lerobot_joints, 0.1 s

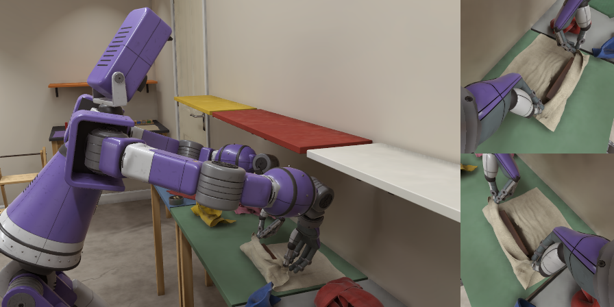R joints 107 51 -93 72 104 -72 -6, 509 -280 54, -58 0 -81, 72 47 -51, 0, tips 15 42 122, 21 55 124, 4 57 124, -13 54 121. L joints 95 7 -71 62 77 -79 22, 516 -71 54, -59 -1 -81, -68 55 49, 0, tips 13 -46 124, 22 -49 125, 4 -48 125, -12 -47 122. Torso joints 400. Base. Camera 17 -1287 605, 31 93 -22, 95 -32 -2
{"right_j1.pos": 106.6, "right_j2.pos": 51.5, "right_j3.pos": -93.4, "right_j4.pos": 72.5, "right_j5.pos": 103.7, "right_j6.pos": -71.8, "right_j7.pos": -6.0, "right_grip.pos": 0, "right_thumb_x.pos": 15.4, "right_thumb_y.pos": 42.1, "right_thumb_z.pos": 121.9, "right_index_x.pos": 21.0, "right_index_y.pos": 55.0, "right_index_z.pos": 124.2, "right_middle_x.pos": 3.8, "right_middle_y.pos": 56.7, "right_middle_z.pos": 124.4, "right_ring_x.pos": -12.5, "right_ring_y.pos": 53.7, "right_ring_z.pos": 121.3, "left_j1.pos": 94.6, "left_j2.pos": 7.3, "left_j3.pos": -70.9, "left_j4.pos": 61.8, "left_j5.pos": 77.1, "left_j6.pos": -79.0, "left_j7.pos": 21.9, "left_grip.pos": 0, "left_thumb_x.pos": 13.4, "left_thumb_y.pos": -46.2, "left_thumb_z.pos": 123.7, "left_index_x.pos": 21.7, "left_index_y.pos": -48.7, "left_index_z.pos": 125.2, "left_middle_x.pos": 4.2, "left_middle_y.pos": -47.6, "left_middle_z.pos": 125.4, "left_ring_x.pos": -12.2, "left_ring_y.pos": -46.8, "left_ring_z.pos": 121.9, "t1.pos": 400.3, "forward.pos": 0.0, "left.pos": 0.0, "turn_left.pos": 0.0}

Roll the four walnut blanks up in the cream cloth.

{"right_j1.pos": 106.4, "right_j2.pos": 50.6, "right_j3.pos": -93.3, "right_j4.pos": 70.6, "right_j5.pos": 104.2, "right_j6.pos": -72.5, "right_j7.pos": -7.0, "right_grip.pos": 0, "right_thumb_x.pos": 15.9, "right_thumb_y.pos": 44.7, "right_thumb_z.pos": 121.0, "right_index_x.pos": 20.8, "right_index_y.pos": 52.9, "right_index_z.pos": 123.3, "right_middle_x.pos": 3.8, "right_middle_y.pos": 57.3, "right_middle_z.pos": 124.3, "right_ring_x.pos": -12.5, "right_ring_y.pos": 54.5, "right_ring_z.pos": 121.3, "left_j1.pos": 94.8, "left_j2.pos": 6.5, "left_j3.pos": -70.7, "left_j4.pos": 59.8, "left_j5.pos": 77.5, "left_j6.pos": -79.3, "left_j7.pos": 20.7, "left_grip.pos": 0, "left_thumb_x.pos": 18.4, "left_thumb_y.pos": -75.2, "left_thumb_z.pos": 108.3, "left_index_x.pos": 18.7, "left_index_y.pos": -29.8, "left_index_z.pos": 115.5, "left_middle_x.pos": 4.9, "left_middle_y.pos": -38.2, "left_middle_z.pos": 120.0, "left_ring_x.pos": -12.2, "left_ring_y.pos": -47.2, "left_ring_z.pos": 121.6, "t1.pos": 400.3, "forward.pos": -0.1, "left.pos": 0.0, "turn_left.pos": 0.0}
